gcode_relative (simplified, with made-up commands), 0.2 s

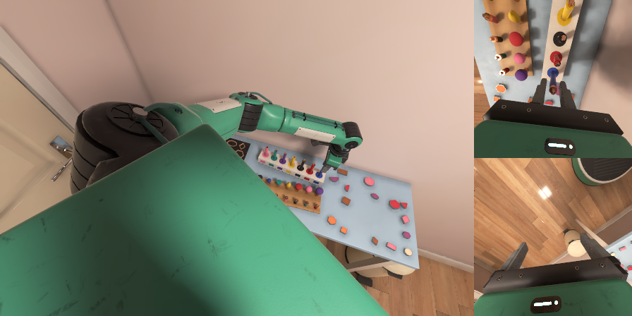R 409 -560 254, 0 0 -100, 0 100 0, 110. L 658 172 115, -1 2 -100, 89 46 0, 26. Base. Head 52 57. Camera 98 53 863, 33 43 -84, 79 -62 0

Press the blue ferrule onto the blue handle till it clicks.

T1 G91 G1 X0.4 Y0.1 Z-0.1
T2 G91 G1 X0.6 Y0.0 Z-0.9 A0.0 B0.0 C0.0 S25.6
